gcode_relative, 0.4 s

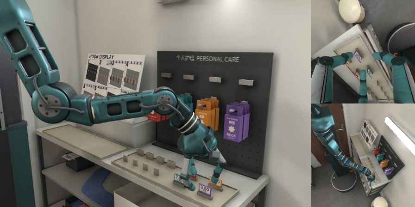R 442 330 77, 1 20 -98, -89 -44 -10, 57, tips 0 -37 153, 32 18 152, -32 18 152. Base. Camera 755 -255 427, -61 76 -21, 78 62 0

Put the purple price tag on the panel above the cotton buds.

G91 G1 X0.6 Y6.4 Z-18.0 A0.7 B-0.1 C-0.5 S57.0
